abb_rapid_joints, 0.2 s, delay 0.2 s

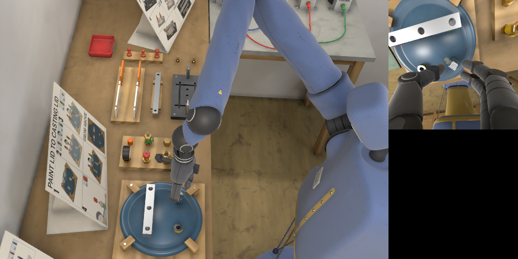R joints 134 16 -116 123 -56 28 -67, 570 32 113, 0 1 -100, -12 -99 -1, 34, tips 0 -29 177, 15 28 178, -15 28 178. Torso joints 500. Base. Camera 467 826 1389, 6 -63 -77, -98 -19 7
MoveAbsJ [133.6,16.4,-116.3,123.3,-56.4,27.6,-67.3], vmax, fine, tool0;
g_MoveTo 34.1;
Set_thumb [0.0,-28.8,176.5];
Set_index [15.2,28.0,178.3];
Set_middle [-15.2,27.5,178.0];
Set_torso [499.6];
Set_base [0.0,0.0,0.0];

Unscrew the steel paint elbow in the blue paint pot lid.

MoveAbsJ [131.3,17.1,-113.2,123.1,-60.1,27.1,-23.6], vmax, fine, tool0;
g_MoveTo 34.2;
Set_thumb [0.0,-29.0,176.1];
Set_index [15.2,28.4,178.4];
Set_middle [-15.2,27.4,178.0];
Set_base [0.1,-0.1,0.0];
